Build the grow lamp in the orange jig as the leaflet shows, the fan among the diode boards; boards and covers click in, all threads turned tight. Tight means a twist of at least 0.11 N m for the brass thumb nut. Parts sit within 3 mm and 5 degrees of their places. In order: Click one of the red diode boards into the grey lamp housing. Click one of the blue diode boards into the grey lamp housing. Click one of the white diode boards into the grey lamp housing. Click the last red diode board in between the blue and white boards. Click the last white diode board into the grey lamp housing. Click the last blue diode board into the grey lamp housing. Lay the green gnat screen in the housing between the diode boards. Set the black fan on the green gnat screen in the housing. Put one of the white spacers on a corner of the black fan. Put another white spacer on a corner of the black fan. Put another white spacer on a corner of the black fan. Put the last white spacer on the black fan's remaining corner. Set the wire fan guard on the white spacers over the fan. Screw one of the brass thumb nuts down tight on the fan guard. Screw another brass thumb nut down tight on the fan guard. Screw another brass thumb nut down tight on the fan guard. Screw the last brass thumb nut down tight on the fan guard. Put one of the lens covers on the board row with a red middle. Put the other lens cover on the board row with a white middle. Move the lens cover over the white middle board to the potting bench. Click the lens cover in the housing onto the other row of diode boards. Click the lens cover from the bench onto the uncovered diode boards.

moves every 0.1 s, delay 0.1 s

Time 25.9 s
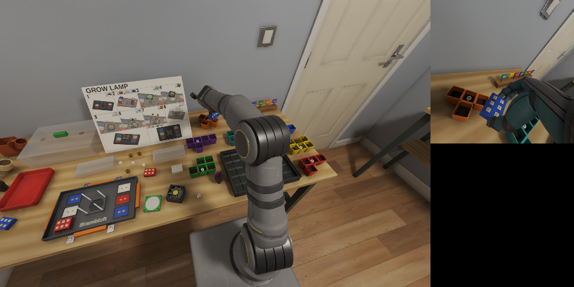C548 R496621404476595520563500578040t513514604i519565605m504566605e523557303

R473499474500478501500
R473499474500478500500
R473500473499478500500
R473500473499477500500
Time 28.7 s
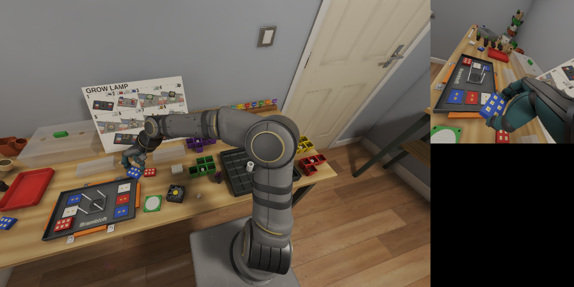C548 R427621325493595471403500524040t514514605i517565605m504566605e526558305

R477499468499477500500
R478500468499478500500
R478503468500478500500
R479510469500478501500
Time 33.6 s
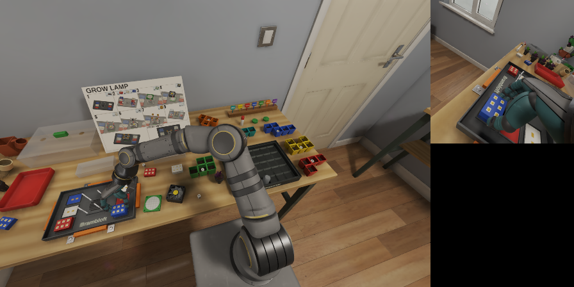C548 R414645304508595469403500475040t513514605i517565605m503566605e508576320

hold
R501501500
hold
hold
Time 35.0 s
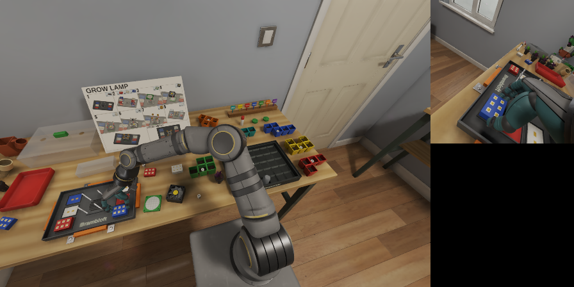C548 R414646304508595469403500475042t513511605i517566605m503566604e508576320

R501498499506500501500t500499500i500502500m500503501
R502495497511500503500t500499500i500503500m500503500
R502493496515499504500t500491499i500508500m500508500
R502493495516499505500t500494500i500507500m500506500
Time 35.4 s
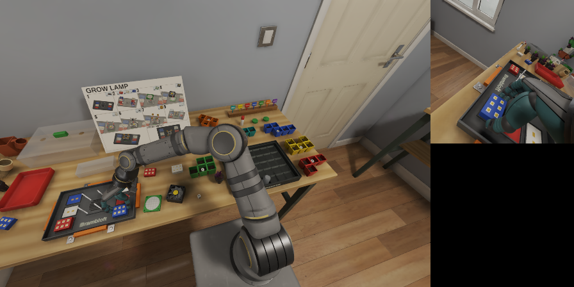C548 R414646304506597478403500475047t513510605i517569605m503569605e509571316

R502493495516499505500t500496500i500504500m500503500
R502494496515500504500i500499500m500499500
R502496498511500503500t500502500
R501497499
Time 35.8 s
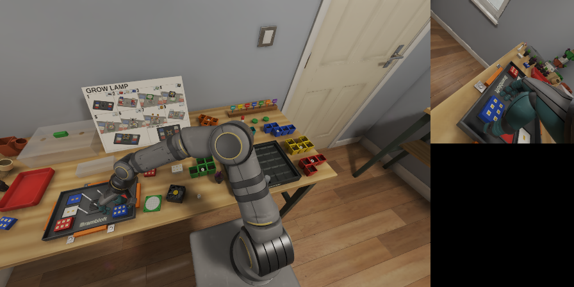C548 R414644303501600495403500474057t513504604i517574605m503574605e510565310

hold
hold
hold
R501499501t500506500i500494500m500494500
R500498501500500499500t500511500i500489500m500489500
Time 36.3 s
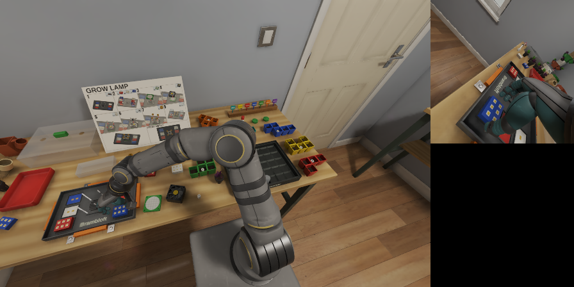C548 R414643303500600500403500474053t513507604i517572605m503572605e510563308

R500497501t500512500i500488500m500488500
Rt500511500i500488500m500488500
Rt500509500i500495500m500495500
R501500501t500503500i500495500m500495500
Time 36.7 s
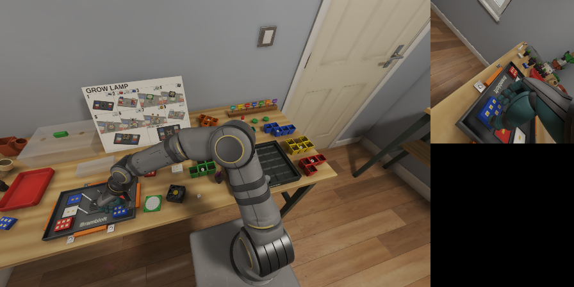C548 R414643303501600500403501474027t513519605i517558605m503559605e510563308

R501501501t500503500
Rt500503499i500496499
R501501501t501516495i500489497m500494498
R501502501t500503499i500498499m500499499
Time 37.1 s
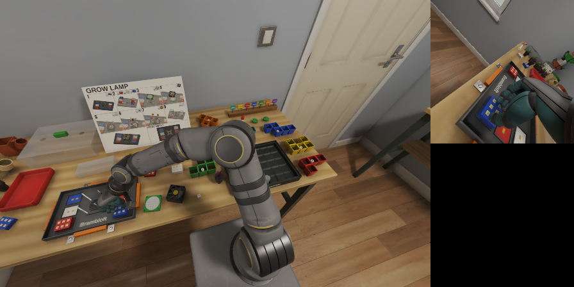C548 R414643303500600500403501474017t513525604i517554604m503555605e510563308

R501503501t501513497i500492498m500496499
R501503500t499493502i500506501m500502501
R501505500i500505502
R501508500m500503501
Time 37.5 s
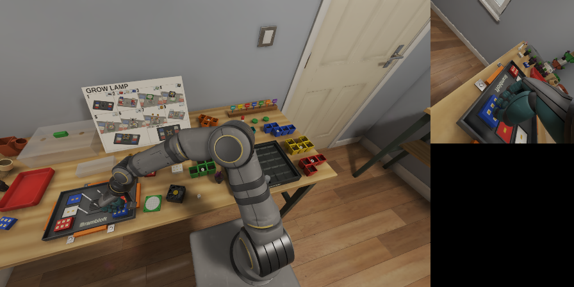C548 R414644303500600500403500474011t513529603i517552604m503553604e509564308

R501513500t500493502
R501517500t500493502i501506502m500503502
R501517501t500492502i501507502
Rt500491502i501508502m500504502
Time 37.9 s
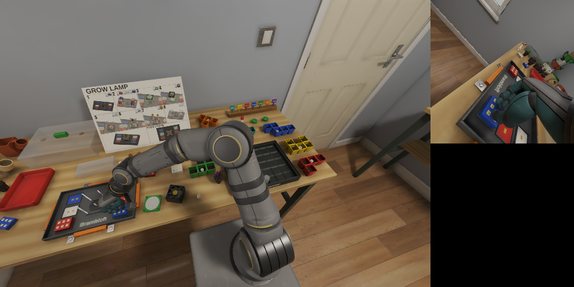C548 R413645303499600500403499474012t513527603i518551604m503554604e508564309

Ri501509502
Rt499490503i501510502
Rt499489503i501511502m500505502
R502515500t499485503i500515502m500509502
R501507500t499477502i500522502m500515502
R500496500t500467500i500529500m500523501
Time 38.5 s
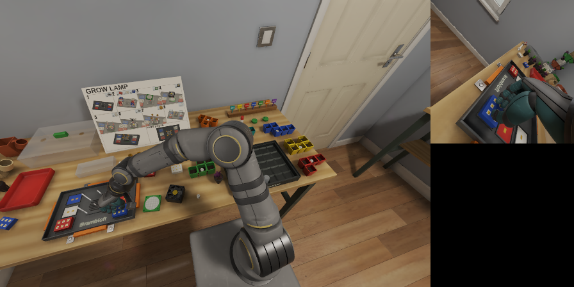C548 R413645303500600501403500474013t513528603i518553604m504555604e508564309

R500485501500500500500t500459497i500536497m500529499
R501473502t500474496i500520497m500526497
R506459506t500498499i500501500m500506499e517490495
R512452512t500510502i500490502m500494501e522489495
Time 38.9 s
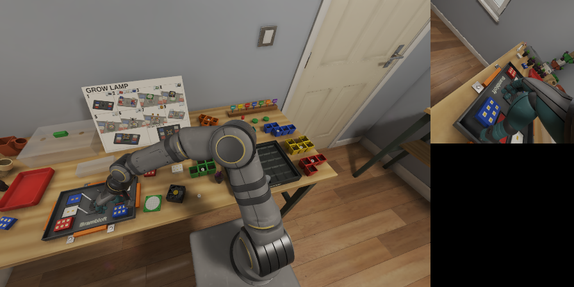C548 R414638303500600500403500474081t513490602i518587603m504585604e512561307

R522456523t500512502i500490502
R531467532m500493501
R539482539m500497500
R542492543i500499500
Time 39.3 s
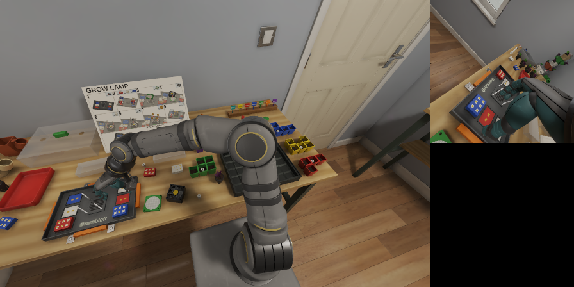C548 R422624312500600501403500474062t513502604i518576605m504576605e524558306

R543498544
R543500544
R543500544499500499500
R543500544
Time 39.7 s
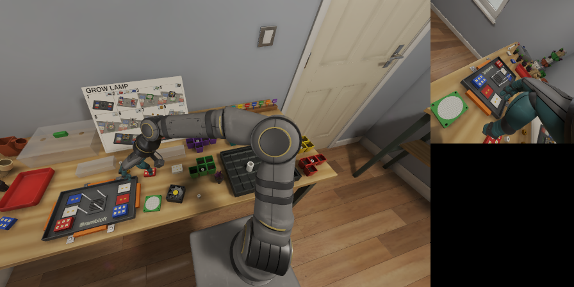C548 R438623328500600500403500474060t513503604i518576605m504576605e535560309

R542501544
R541504542
R533508535
R525512525
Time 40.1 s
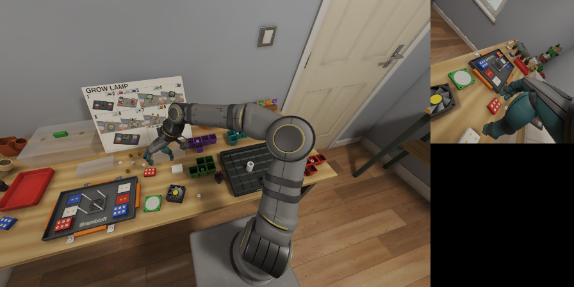C548 R453623343500600500403500474060t513503604i518576605m504576605e543563312

R513510514
R506505506
hold
hold
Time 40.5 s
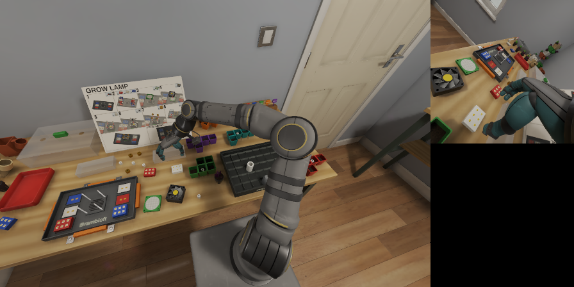C548 R458626348500600500403500474060t513503604i518576605m504576605e544565313

hold
R500510500500499500500
R501522499
R501534499
R501538499500499500500
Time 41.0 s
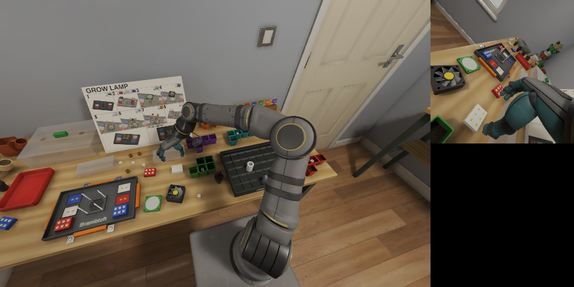C548 R458631348500600500404500473060t513503604i518576605m504576605e544567315

R501536499
R501531500
R501522500
R501516500
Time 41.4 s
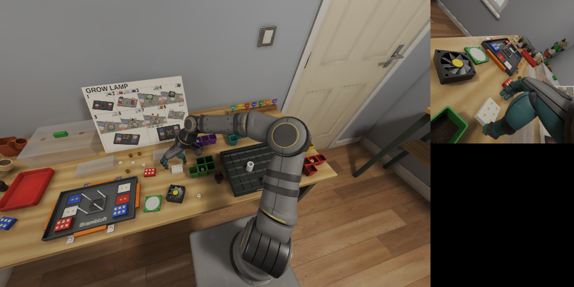C548 R458643348500600500404500473060t513503604i518576605m504576605e544570318

R501508500
hold
R500500500
hold
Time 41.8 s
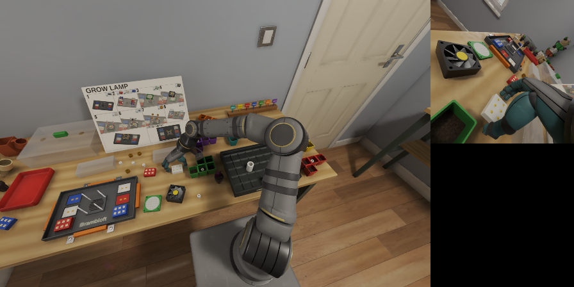C548 R458647348500600500404500473060t513503604i518576605m504576605e544571319

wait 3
R500499501
hold
hold
R500500500
hold
hold
R500501500500500501500t500507500i500494500m500494500
Rt500512500i500488500m500489500
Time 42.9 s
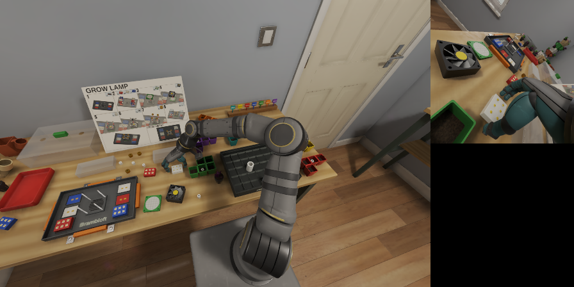C548 R458647348500600500404500473059t513504604i518575605m504575605e544572320

R500501500t500513500i500488500m500488500
Rt500511500i500489500m500489500
Rt500510499i500495499m500498499
R501500500t502525494i499486497m500494498
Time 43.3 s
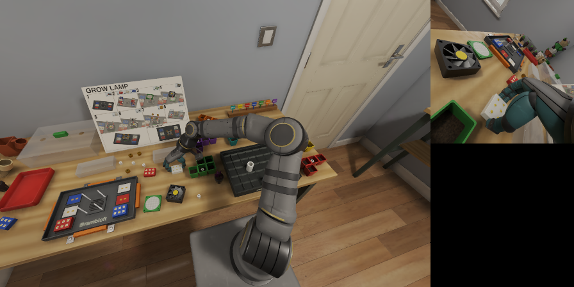C548 R458647348500600500404500473042t513511605i518565606m504566606e544572320

Rt504539486i499477493m500490496
Rt504539486i499476493m500488496
Rt504539485i500473492m500485496
R500497500i500472492
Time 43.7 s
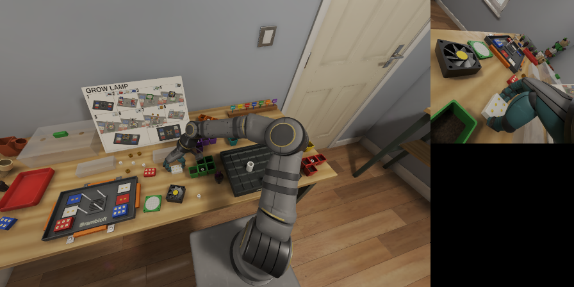C548 R458648348500600500404500473040t513514604i517566605m503566605e544572320

R500486500
R500472500
R499458500
R495449498
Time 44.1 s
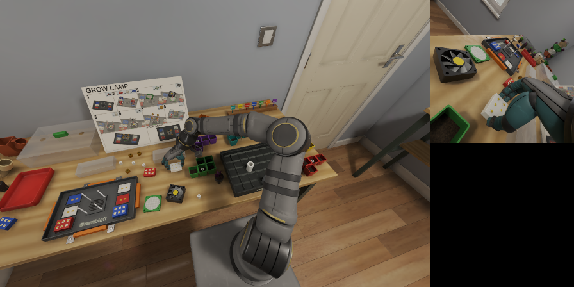C548 R458641348500600500404500473040t513514604i518566605m503566605e545570318

R485448493
R474454488500500500500
R461469482
R452483479
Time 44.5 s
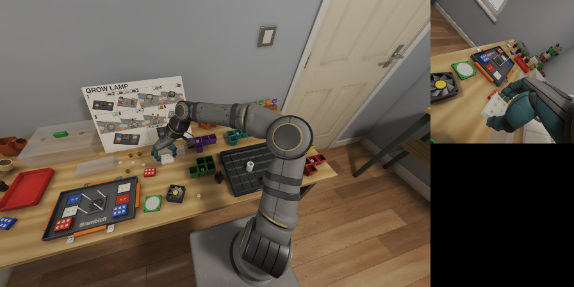C548 R449622344500600500404500473040t513514604i518566605m503566605e539563313

R447494477
R446498476
R446499475501501501500
R446500476
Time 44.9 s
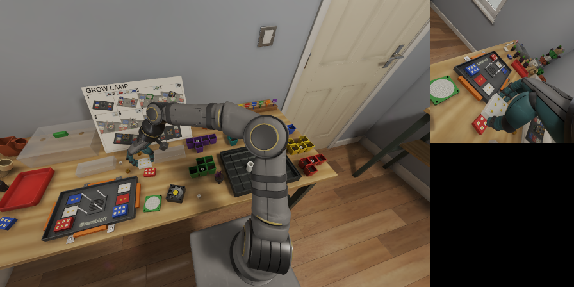C548 R430621335500600500404500473040t513514604i518566605m503566605e525564314

R447506476
R451515478
R462529483500501500500
R475540489
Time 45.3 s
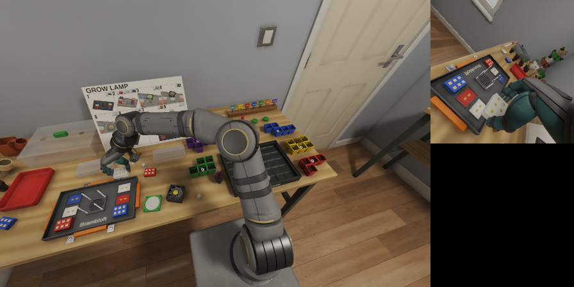C548 R412626327500600501404500473040t513514604i518566605m503566605e511568315

R488541495e487517510
R496533499
R500519500
hold
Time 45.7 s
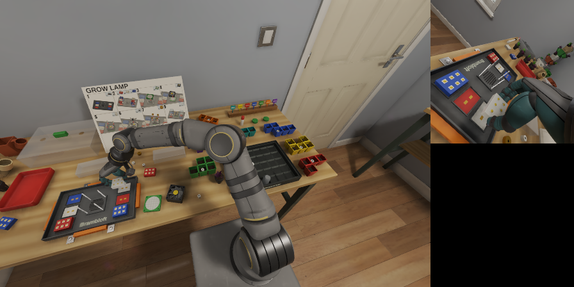C548 R408639325500600500403500474040t513514604i518566605m503566605e507573317

hold
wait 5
R502499501
hold
hold
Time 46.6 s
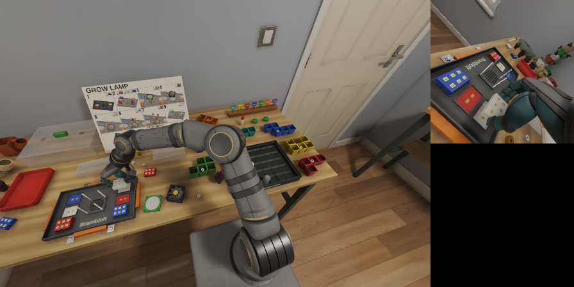C548 R408639326500600501403500474040t513514604i518566605m503566605e507573318

hold
R500504501t504542482i499470491m501484496
R500509501499500499500t504544479i499469489m501483495
R500512501t505545479i498468489
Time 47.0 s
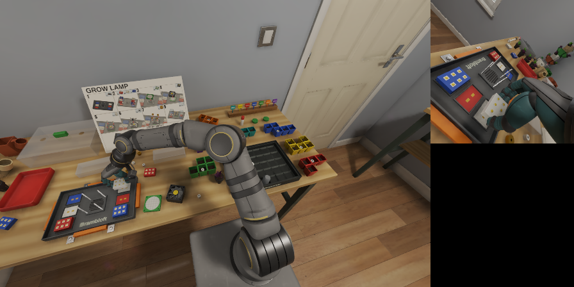C548 R408640326500600501403500474039t513514604i519566605m504566605e507574318

R500512501m500482495
R500510501
R500508500
R501506500t503543481i505471491m502485496
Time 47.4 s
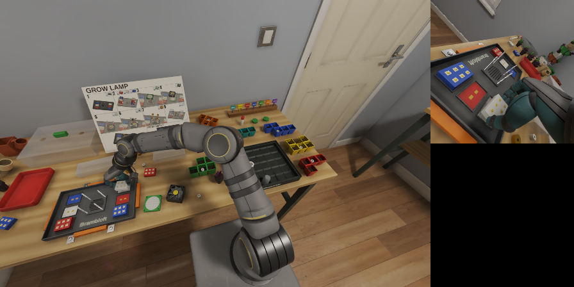C548 R408645326501600500403501474039t515514605i512565605m503565605e506576319

R501504500t501540483i505472492m501486496
R501502501t500538485i504473493m501487497
R501502501t500537486i502474493m501488497
R501506500t501539485i501473492m501487496
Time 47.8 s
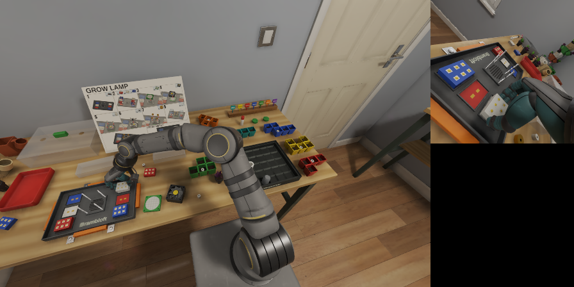C548 R408646326501600500403501474040t513513604i516565605m503566605e506576319

R501511500t502541484i501472492m501486496
R501514500t503541483
R501518501t504542483i499472491m500485496
Rt506542483
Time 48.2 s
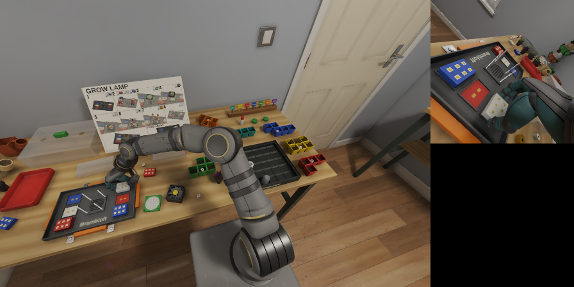C548 R407647326499600500403499475039t511513604i518565605m505566605e505577320

R501517501t506545480i499471490m499484495
Rt507546479i500470490
Rm500484496
R502516501
R502515501
R502510501
R501505501
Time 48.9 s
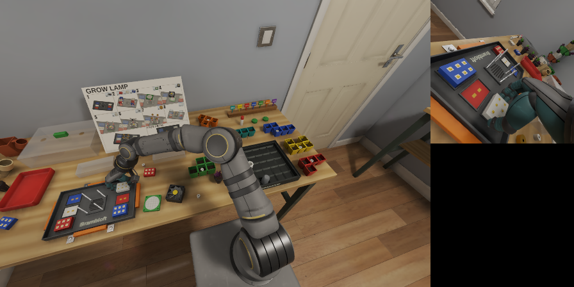C548 R407647326500600500403500474039t511513604i518564605m504565604e505577320

R501501501
R501498501
R501498501
R501498501
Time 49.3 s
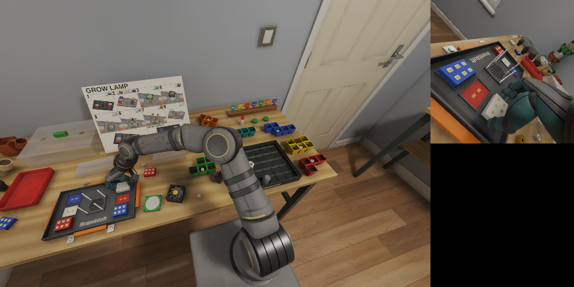C548 R408647326501600500403501474039t512513604i518565605m504566605e506577319

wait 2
R501499501t502525494i500484497m500491498
Rt499500500i500499500m500499500
Rt500499500i500501500m500501500
Rt500499500i500502500m500502500
R501498501t500499500i500502500m500502500
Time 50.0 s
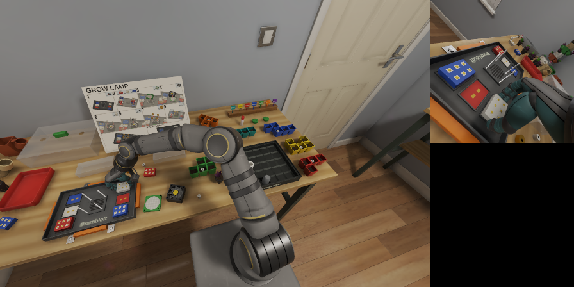C548 R408647326501600500403501474044t512510604i518567605m505567605e506577319

R501495500t500498500i500502500m500503500
R501484500t501491499i500508500m500508500
R502471501t501491500i500511500m499510500
R505456504t501494500i500508500m499507500
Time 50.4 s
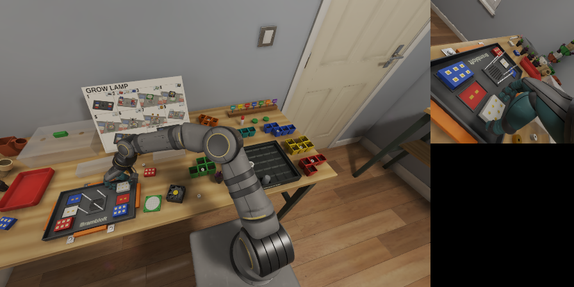C548 R408642326501600500403501474057t512504604i518574605m504574605e506575318

R510448509500501500500i500502500m499502500
R521452518500503500500
R532462528500505501500t500501500
R541479536500506501500m500499500
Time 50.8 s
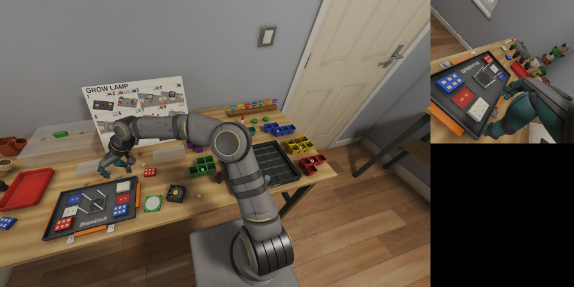C548 R415625332500600500403500477062t513502604i518576605m503577605e513568315

R543493539500507500500
R537506533500506500500
R528512524500504500500
R516510514500502500500
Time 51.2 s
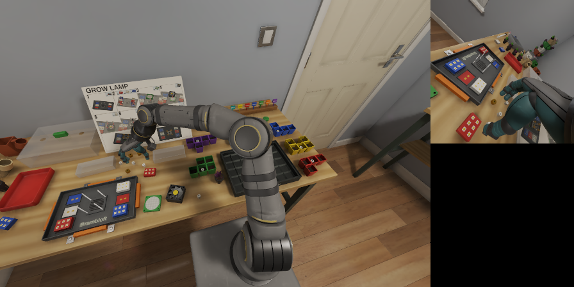C548 R428625344500600500401500485061t512503604i518576605m503576605e523566316

hold
hold
hold
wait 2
R501510500
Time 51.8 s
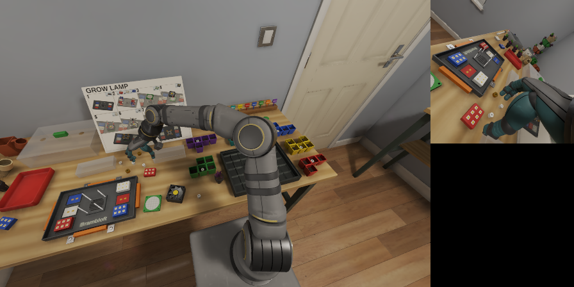C548 R430626345500600500401500485061t512503604i518576605m503576605e524567317

R500522499500501500500
R500534499500502500500
R500539499500502500500
R501537499
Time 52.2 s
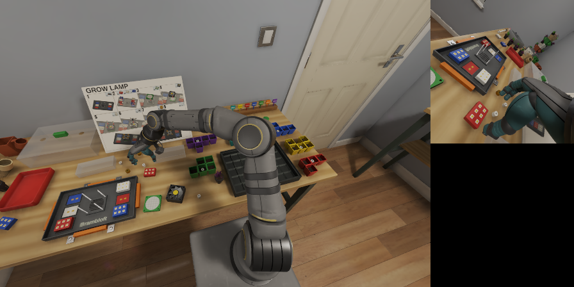C548 R429635345500600500401500487061t512503604i518576605m503576605e523569319

R501531499500501500500
R500523500
R500516500
R500508500
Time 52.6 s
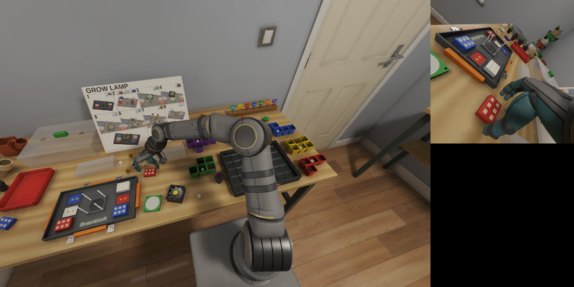C548 R429646345500600500401500488061t512503604i518576605m503576605e522572321

R501503500
hold
hold
hold
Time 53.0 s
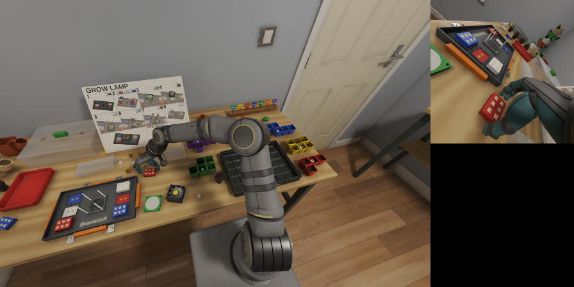C548 R429647345500600500401500488061t512503604i518576605m503576605e522572321

Rt500504500i500498500m500497500
R501500501t500509500i500492500m500492500
Rt500513500i500488500m500488500
Rt500512500i500489500m500488500
Rt500503500i500496500m500496500
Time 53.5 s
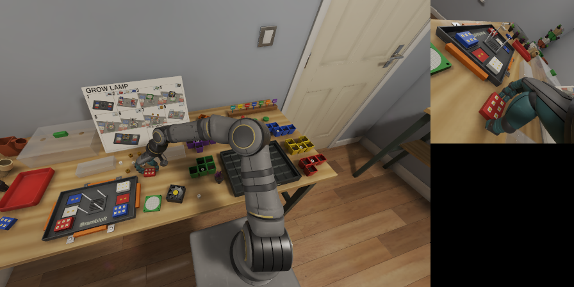C548 R429647345500600500401500488043t513511604i518567606m503567606e522572321

Rt501514498i499493499m500497499
Rt502529492i499484496m500493497
Rt504540486i499476493m500488496
Rt504538487
R500497501t504539485i500473492m500484496
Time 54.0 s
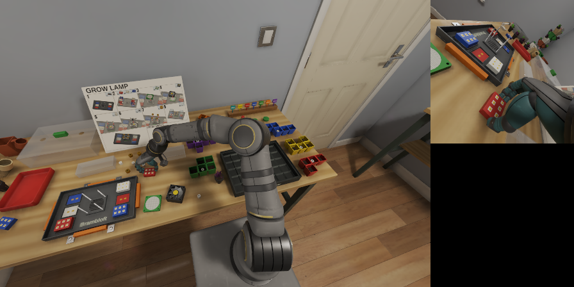C548 R429647345500600500401500488040t513514604i517566605m503567605e522572321

R501486501
R500471500
R499456498
R496448493500499500500e504486488
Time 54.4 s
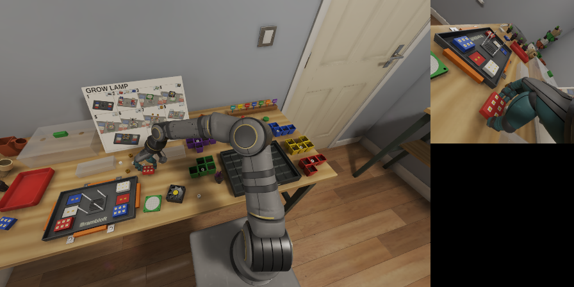C548 R429639345500600500401500488040t513514604i519566605m503566605e523569319

R491449483499497500500e500487487
R484455473499496500500
R476469461500494500500
R471484454500493500500
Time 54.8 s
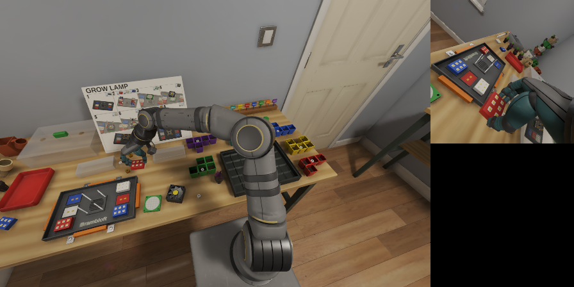C548 R424622336500600500401500483040t512514604i519566605m503566605e521565314

R470500451500493500500
R472512453500493500500
R478527463500494501500
R484538474
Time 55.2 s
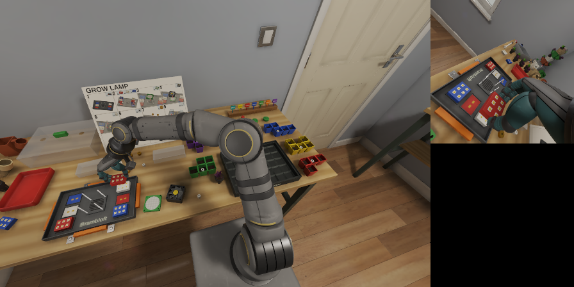C548 R414624321501600500403501476040t512514604i519566605m503566605e515564312

R492540487499498500500
R497532495
R501519499
R501508500
